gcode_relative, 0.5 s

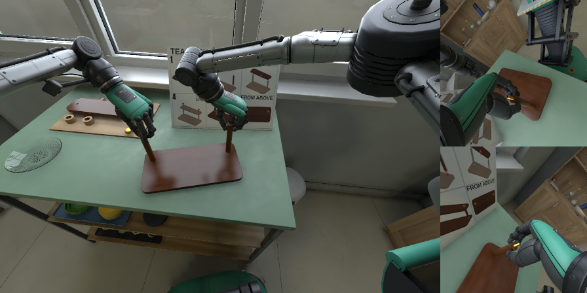R 525 -138 134, 0 0 -100, -4 -100 0, 13, tips 15 31 124, 24 59 125, 6 59 124, -10 42 56, -22 42 51. L 534 127 135, 1 -1 -100, 61 79 0, 13, tips 15 -32 125, 25 -61 126, 6 -60 126, -10 -43 56, -22 -42 51. Base. Head -11 41. Camera 137 -17 493, 65 -15 -75, -20 -98 2

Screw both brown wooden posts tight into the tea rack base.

T1 G91 G1 X0.5 Y-0.9 Z0.4 A-0.3 B-0.1 C53.1 S26.0
T1 M100 (thumb) 0.2 -6.1 0.2
T1 M100 (index) 0.0 7.4 0.0
T1 M100 (middle) 0.0 7.7 0.1
T1 M100 (ring) 0.2 -2.0 4.7
T1 M100 (little) 0.1 -1.6 3.2
T2 G91 G1 X-1.3 Y0.4 Z0.0 A0.3 B0.2 C53.3 S28.2
T2 M100 (thumb) -0.4 5.9 -0.4
T2 M100 (index) -0.3 -8.5 -0.8
T2 M100 (middle) 0.1 -10.5 -0.5
T2 M100 (ring) -0.2 1.1 3.9
T2 M100 (little) 0.1 1.6 3.1
